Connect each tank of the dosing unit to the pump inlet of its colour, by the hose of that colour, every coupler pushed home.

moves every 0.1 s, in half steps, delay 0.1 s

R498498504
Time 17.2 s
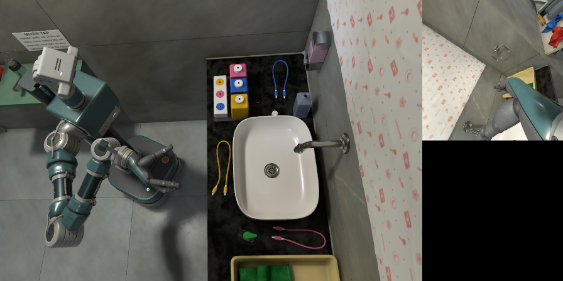C567 R450711316598503520519515403096t515488623i521606624m504606625r487607622l472604602e354743275

Rm500498500
Ri498500500m500481499r500489501l500498501
R500500503i496500500m500456485r500458494l502476507
Ri495500500m502446462r502437467l506446496
Rm502461457r503451448l507440468
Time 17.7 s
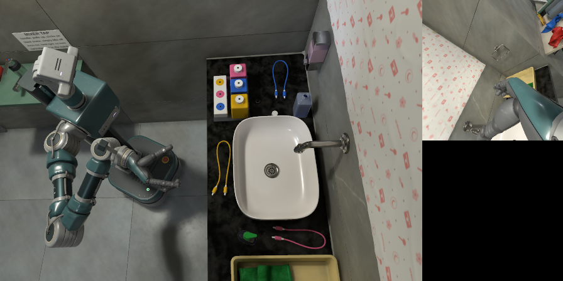C567 R450711316598503520519515403085t515488623i518605624m504570616r487574619l473587608e354743275

Ri498500500m502484471l505464455
Rl501491466
Rm500499494l500501485
Rm500500495r500501495
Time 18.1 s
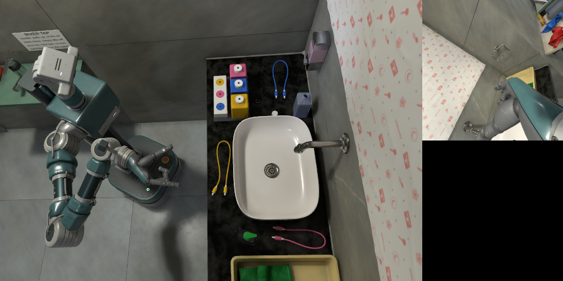C567 R450711316598503520519515403071t515488623i515605624m506543579r490539571l479538564e354743275

R498494504l500500497
R498482504e497486500
R500466503e497470500
R501452504e499458498
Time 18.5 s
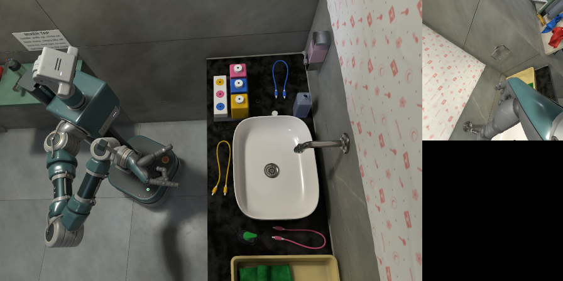C567 R450709316598502520519515403072t515488623i515606624m506544574r490540566l478539560e354740275

R499446506e500454500
R498454504e497458500
R498458504e496462498
R500460503e496462498
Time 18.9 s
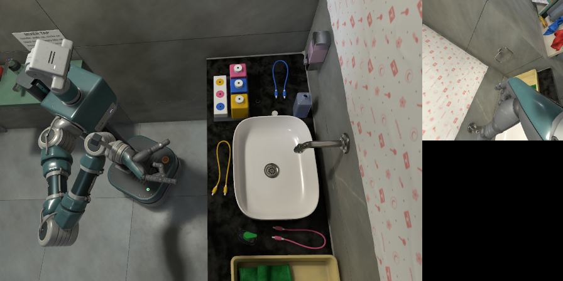C567 R450699316598503520519515403072t515488623i515606624m506544574r490540566l478539559e355730275

R500458503e496462498
R498460504e496464498
R498460504e496464498
R498464504e496464498
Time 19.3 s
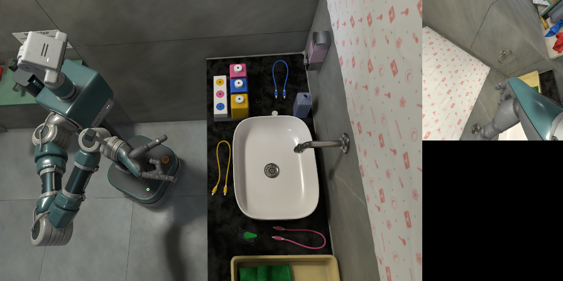C567 R450690316598503520519515403072t515488623i515606624m506544574r490540566l478539559e355722275

R500476503e493472498
hold
hold
hold
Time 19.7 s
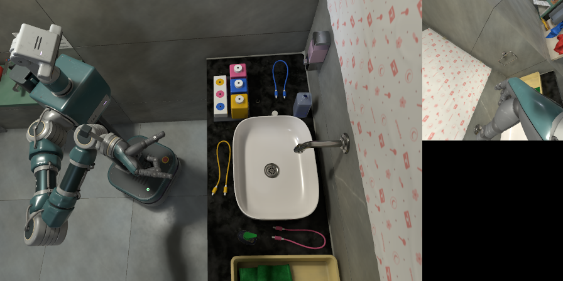C567 R450686316598503520519515403072t515488623i515606624m506544574r490540566l478539559e354718275

hold
hold
B500499501
B502497506
R498498504 B505494515
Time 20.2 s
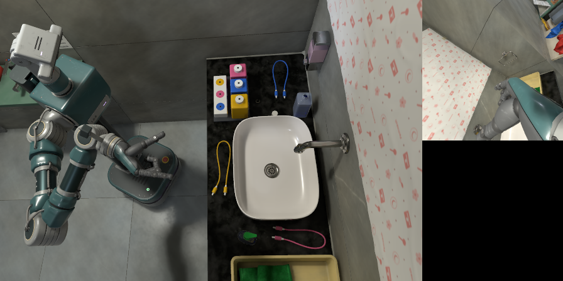C567 R450686316598503520520515403072t515488623i515606624m506544574r490540566l478539559e355718274

B509491525
B513487533
B516483541
B518480549
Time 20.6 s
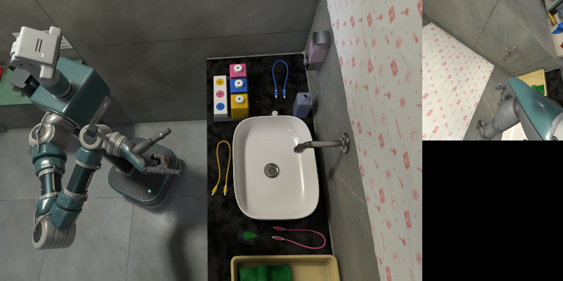C567 R458686320596503528527515405072t515488623i515606624m506544574r490540566l478539559e368718270

B521478556
B524476563
B526474568
B528472574
